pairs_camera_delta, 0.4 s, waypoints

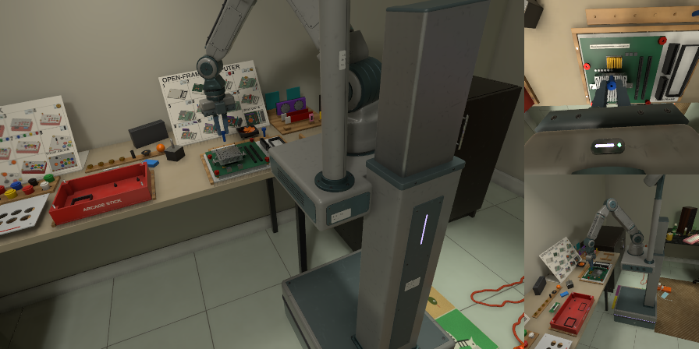R -139 -154 1080, 11 84 52, 92 -29 27, 16. Base. Camera 544, -11 -85 -52

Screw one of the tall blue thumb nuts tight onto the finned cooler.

position x=-35 y=+35 z=-49 rotation rx=-5.4 ry=-41.6 rz=-25.2 grip=-16 | base forward=+0 left=+0 turn_left=+0.0
